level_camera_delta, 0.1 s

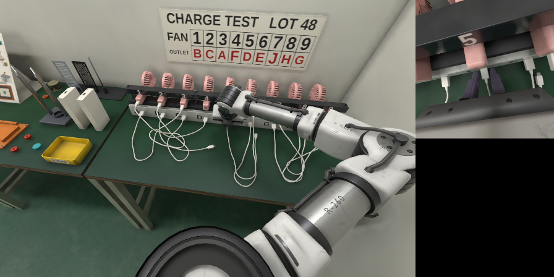R 82 526 554, 7 86 50, 99 0 -15, 25. Base. Camera 1344, 0 75 66, 100 0 0

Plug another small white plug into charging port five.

R499494497500501500500
